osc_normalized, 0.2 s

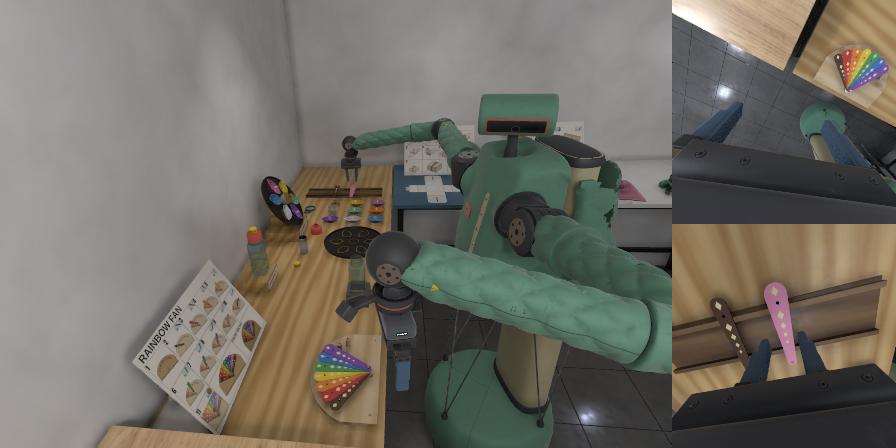R 445 -976 85, 0 1 -100, -97 23 0, 38. L 556 613 383, 0 0 -100, 0 -100 0, 110. Base. Camera 668 1115 934, -5 -88 -47, -99 9 -7

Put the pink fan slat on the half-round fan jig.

[-0.009, -0.025, -0.068, 0.000, 0.000, 0.000, 0.31, 0.000, 0.000, 0.000, 0.000, 0.000, 0.000, -1.00, 0.000, 0.000, 0.000]
